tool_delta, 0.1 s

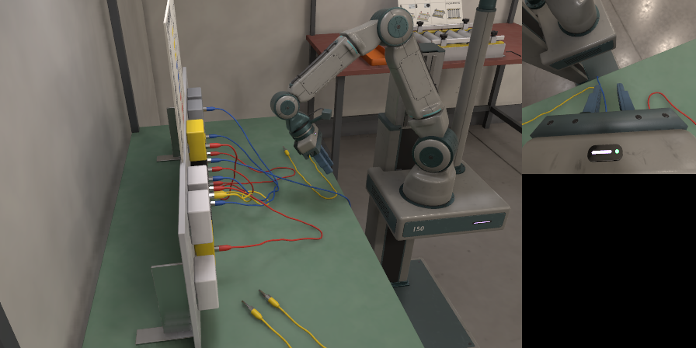R 179 679 1153, 56 82 -9, -17 1 -99, 29. Base. Camera 821, -1 52 85, 100 2 0

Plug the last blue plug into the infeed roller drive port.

R471473534512499484500 B500500500
